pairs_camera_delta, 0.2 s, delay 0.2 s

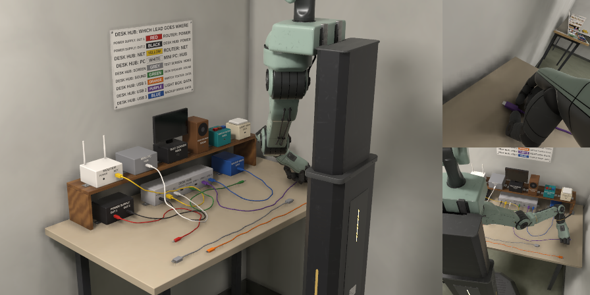R 339 146 2661, 17 81 56, 85 17 -49, 7, tips 23 38 128, 24 75 130, 8 52 90, -13 48 80. Base. Camera 1760, 0 -95 -32

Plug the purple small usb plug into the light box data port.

position x=+0 y=+5 z=+1 rotation rx=-0.3 ry=-0.1 rz=+0.0 grip=-6 thumb thumb_x=-1 thumb_y=+3 thumb_z=+1 index index_x=+1 index_y=-7 index_z=+1 middle middle_x=+0 middle_y=+0 middle_z=-1 ring ring_x=+0 ring_y=+0 ring_z=-1 | base forward=+0 left=+0 turn_left=+0.0
